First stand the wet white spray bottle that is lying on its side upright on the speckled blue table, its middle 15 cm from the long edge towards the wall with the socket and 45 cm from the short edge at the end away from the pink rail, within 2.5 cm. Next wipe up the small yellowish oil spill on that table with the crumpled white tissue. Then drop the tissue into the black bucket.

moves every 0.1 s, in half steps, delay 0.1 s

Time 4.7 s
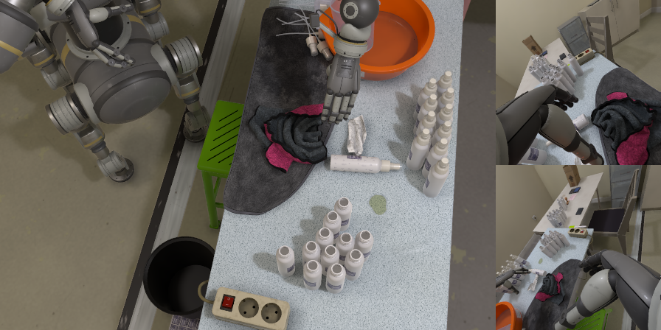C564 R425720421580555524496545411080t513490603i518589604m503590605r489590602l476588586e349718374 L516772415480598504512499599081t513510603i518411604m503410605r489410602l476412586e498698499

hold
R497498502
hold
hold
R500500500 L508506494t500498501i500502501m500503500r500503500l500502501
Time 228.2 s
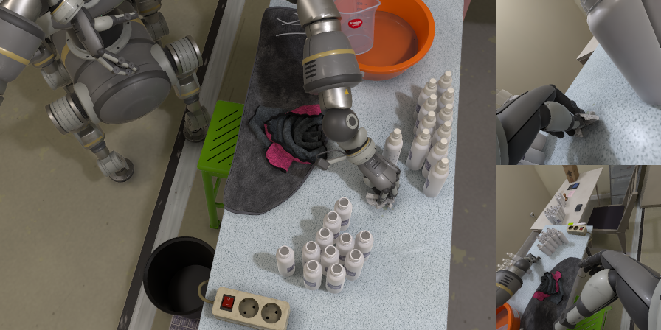C564 R425722420580555525496546411080t513490603i518589604m503590605r489590602l476588586e351721373 L543806372517597485430523568000t511460604i520458605m501459606r489462602l477460592e503740466

L494500462
L479500473
L469500486
L464500505
L465500520
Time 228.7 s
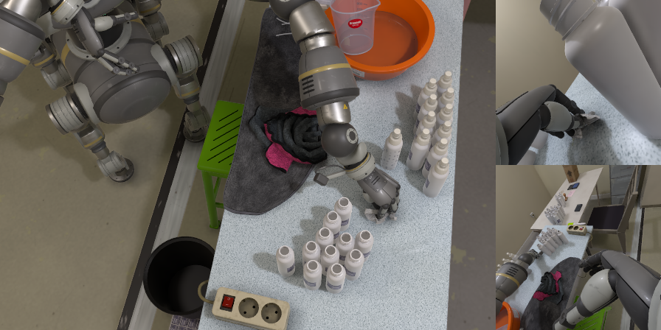C564 R425722420580555525496546411080t513490603i518589604m503590605r489590602l476588586e351721373 L541806363517597485430522568000t511460604i520458605m501459606r489462602l477460592e500741458

L477500533
L488500537
L504500535
L520500525
L533500510
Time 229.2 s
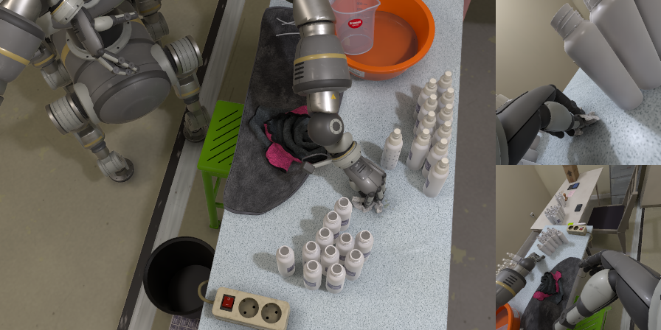C564 R425722420580555525496546411080t513490603i518589604m503590605r489590602l476588586e351721373 L536806370517597485430523568000t511460604i520458605m501459606r489462602l477460592e504738467

L538500494
L531502478
L524500466
L510500464
L497502467
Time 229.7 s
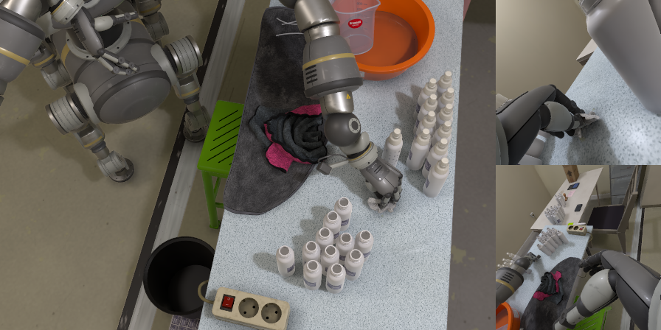C564 R425722420580555525496546411080t513490603i518589604m503590605r489590602l476588586e351721373 L545806369517597485430522568000t511460604i520458605m501459606r489462602l477460592e502740462

L483500478e493514488
L470500490e504512505
L466500508
L467500523
L474500532
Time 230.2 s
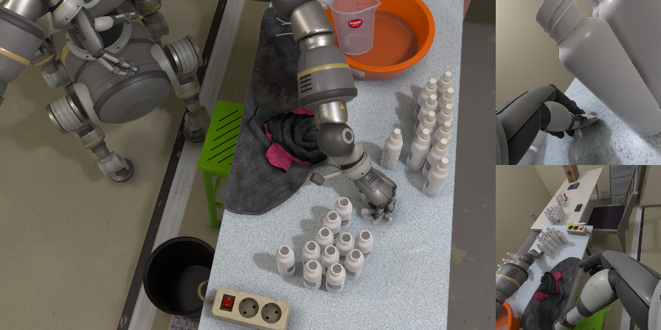C564 R425722420580555525496546411080t513490603i518589604m503590605r489590602l476588586e351721373 L540806364517597485430523568000t511460604i520458605m501459606r489462602l477460592e501742460

L487500535
L506500531
L520500523
L529500508
L536500495
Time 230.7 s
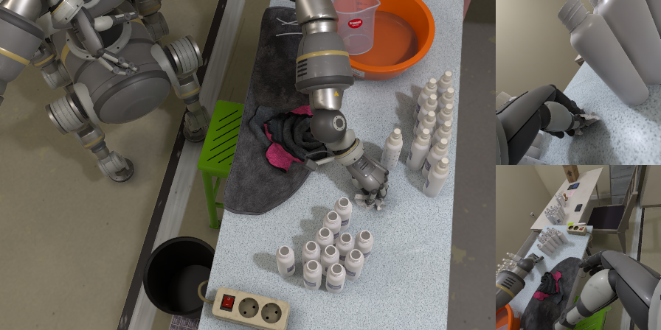C564 R425722420580555525496546411080t513490603i518589604m503590605r489590602l476588586e351721373 L538806372517597485430523568000t511460604i520458605m501459606r489462602l477460592e505740468

L533502480
L524500469
L508500464
L497500467
L495500481500500500500
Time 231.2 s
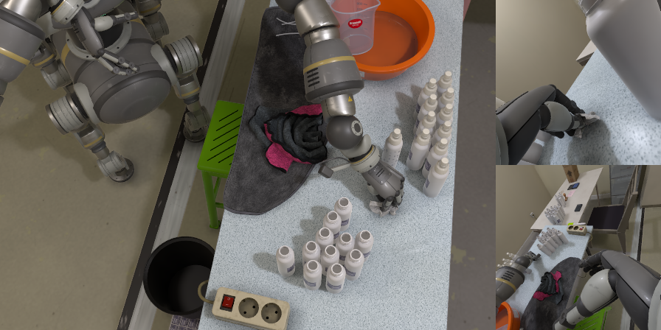C564 R425722420580555525496546411080t513490603i518589604m503590605r489590602l476588586e351721373 L545806367517597485430522568000t511460604i520458605m501459606r489462602l477460592e501742461

hold
hold
hold
L485500497
L469500496
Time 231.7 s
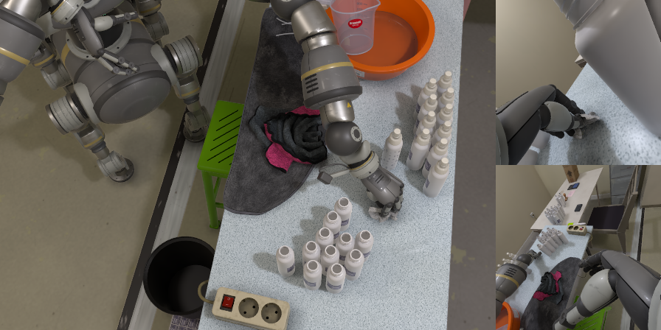C564 R425722420580555525496546411080t513490603i518589604m503590605r489590602l476588586e351721373 L544806364516597485430522568000t511460604i520458605m501459606r489462602l477460592e500742459

L462500504
L468500517
L479500529
L491500535
L510500533
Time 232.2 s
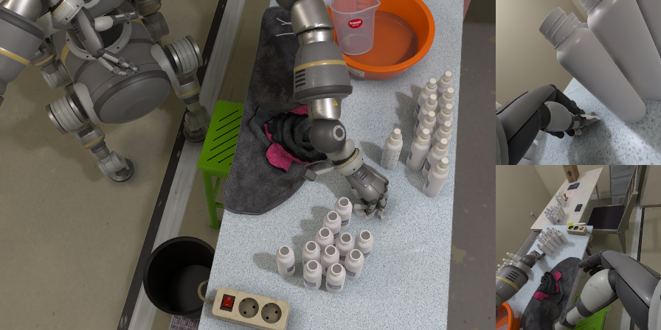C564 R425722420580555525496546411080t513490603i518589604m503590605r489590602l476588586e351721373 L537806366517597485430523568000t511460604i520458605m501459606r489462602l477460592e502740463

L524500525
L533500513
L536500500
L531502484
L521502471
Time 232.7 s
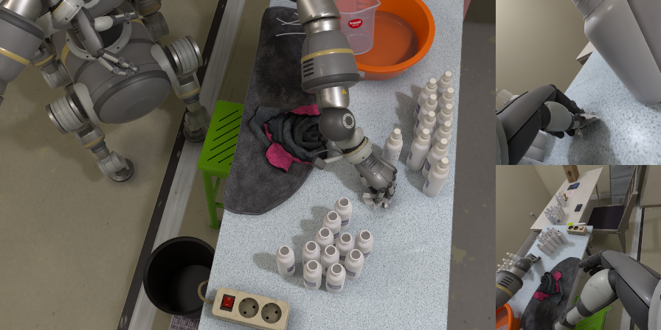C564 R425722420580555525496546411080t513490603i518589604m503590605r489590602l476588586e351721373 L543806372516597485430522568000t511460604i520458605m501459606r489462602l477460592e504739467

L503500465
L488500464
L474500472
L465500484
L464500500
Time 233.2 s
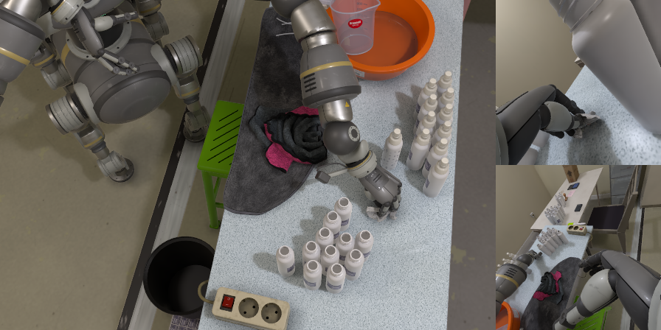C564 R425722420580555525496546411080t513490603i518589604m503590605r489590602l476588586e351721373 L542806364516597485430522568000t511460604i520458605m501459606r489462602l477460592e500741459

L471500515
L484500528
L497500535
L515500536e518502537
L528502529
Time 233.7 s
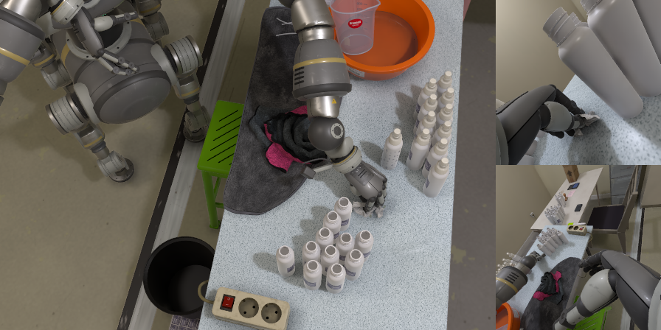C564 R425722420580555525496546411080t513490603i518589604m503590605r489590602l476588586e351721373 L536806369517597485430523568000t511460604i520458605m501459606r489462602l477460592e503739464

L535502516
L536500500
L528500484
L516500472
L500500467
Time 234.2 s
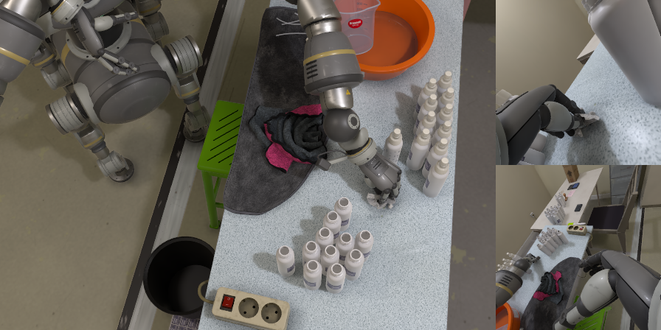C564 R425722420580555525496546411080t513490603i518589604m503590605r489590602l476588586e351721373 L544806371516597485430522568000t511460604i520458605m501459606r489462602l477460592e504740466

L486500465
L474500472
L467500483
L466500498
L474500515
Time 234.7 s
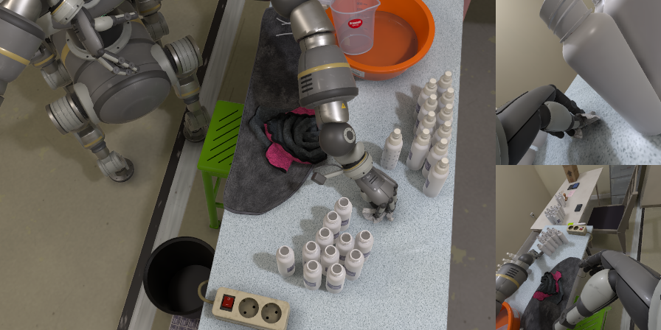C564 R425722420580555525496546411080t513490603i518589604m503590605r489590602l476588586e351721373 L540806364516597485430522568000t511460604i520458605m501459606r489462602l477460592e500741459

L486500528
L498500534
L513500533
L524502527
L530502512
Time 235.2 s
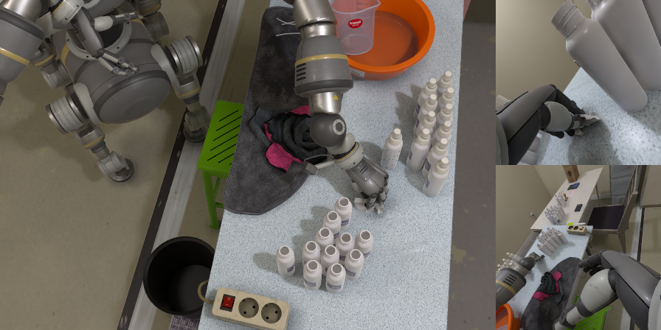C564 R425722420580555525496546411080t513490603i518589604m503590605r489590602l476588586e351721373 L537806370517597485430523568000t511460604i520458605m501459606r489462602l477460592e504739466

L533500497
L527500482
L516500472
L501500469
L488502469
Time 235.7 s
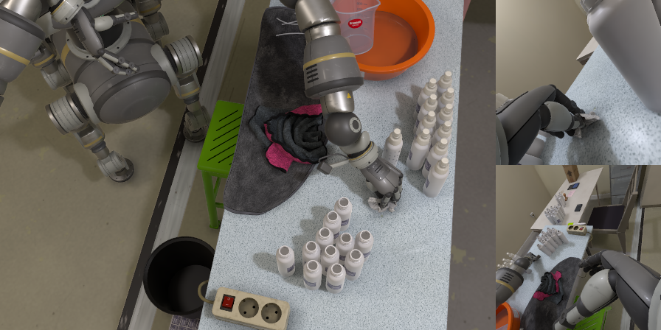C564 R425722420580555525496546411080t513490603i518589604m503590605r489590602l476588586e351721373 L545806369516597485430522568000t511460604i520458605m501459606r489462602l477460592e502740463

L477500477
L471500489
L471500505
L473500518
L482500529
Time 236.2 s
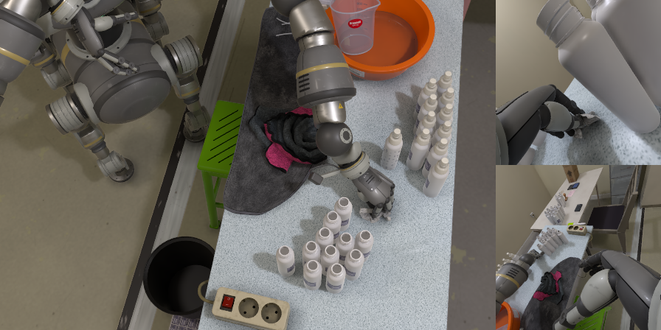C564 R425722420580555525496546411080t513490603i518589604m503590605r489590602l476588586e351721373 L539806365517597485430522568000t511460604i520458605m501459606r489462602l477460592e501740460

L493500530
L497502520
hold
hold
hold
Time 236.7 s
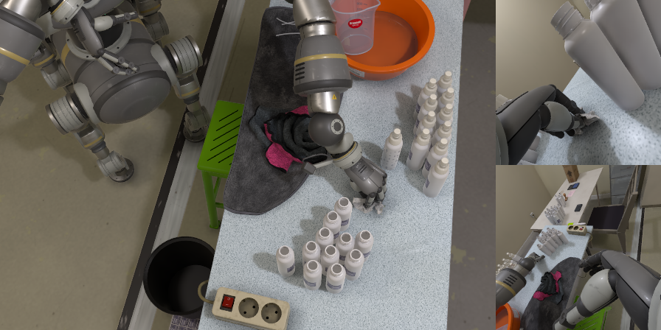C564 R425722420580555525496546411080t513490603i518589604m503590605r489590602l476588586e351721373 L536806370517597485430523568000t511460604i520458605m501459606r489462602l477460592e503738466

hold
L512500509
L522500516
L530500510
L534500494
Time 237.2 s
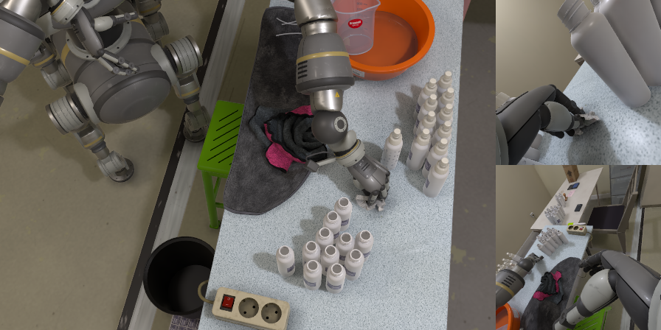C564 R425722420580555525496546411080t513490603i518589604m503590605r489590602l476588586e351721373 L539806372517597485430522568000t511460604i520458605m501459606r489462602l477460592e504738467

L528502481
L521500471
L506500468
L493502468
L480500480
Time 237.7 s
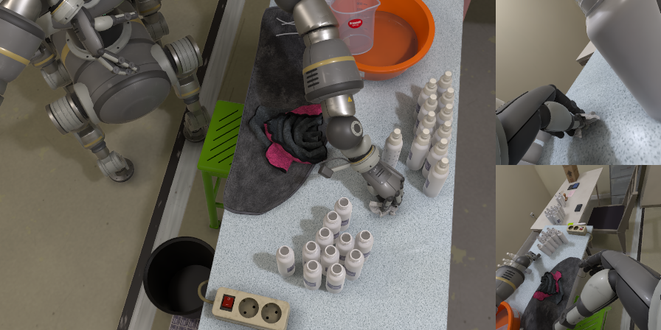C564 R425722420580555525496546411080t513490603i518589604m503590605r489590602l476588586e351721373 L545806368516597485430522568000t511460604i520458605m501459606r489462602l477460592e501740461

L471500492
L468500507
L467500520
L479500531
L493502533
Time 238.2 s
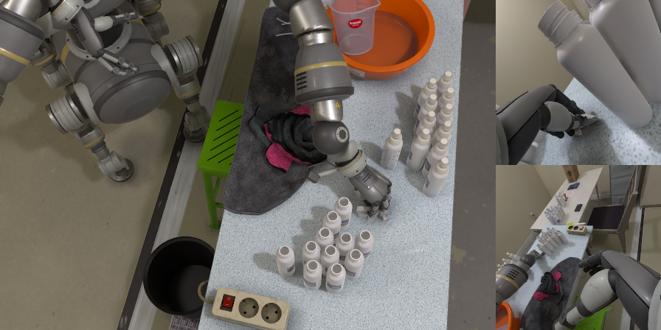C564 R425722420580555525496546411080t513490603i518589604m503590605r489590602l476588586e351721373 L537806366517597485430522568000t511460604i520458605m501459606r489462602l477460592e501739461

L509502531
L523500523
L533500507
L537500492
L531500478
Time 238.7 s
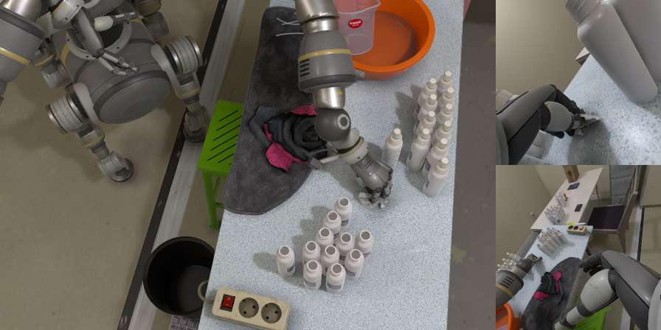C564 R425722420580555525496546411080t513490603i518589604m503590605r489590602l476588586e351721373 L541806373517597485430522568000t511460604i520458605m501459606r489462602l477460592e504738467

L523500467
L506502462
L489502466
L475502477e493514488
L464502490e504512505
